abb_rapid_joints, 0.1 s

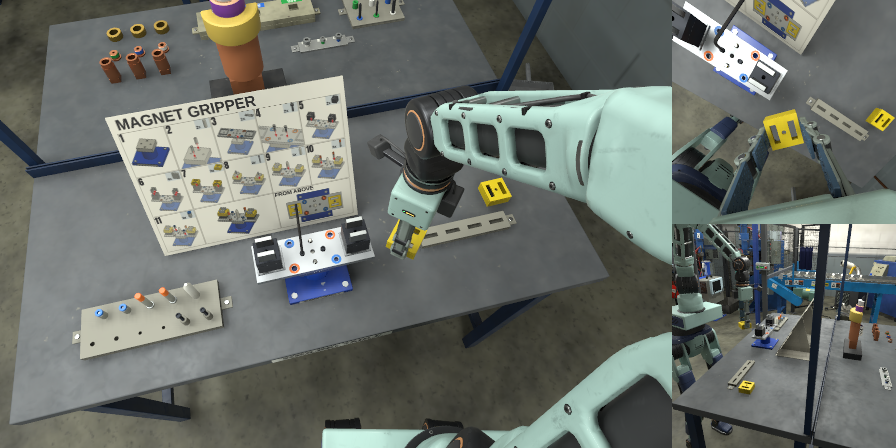R joints 37 13 46 126 -15 46 -43, 393 30 189, 0 -1 -100, 88 -47 1, 50. Torso joints 430. Base. Camera 87 145 824, 46 1 -89, 1 -100 0
MoveAbsJ [37.0,13.4,46.3,125.8,-14.5,45.6,-43.0], vmax, fine, tool0;
g_MoveTo 50.2;
Set_torso [430.5];
Set_base [0.0,0.0,0.0];

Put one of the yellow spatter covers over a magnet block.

MoveAbsJ [31.9,12.9,50.8,122.9,-13.4,49.8,-45.5], vmax, fine, tool0;
g_MoveTo 43.5;
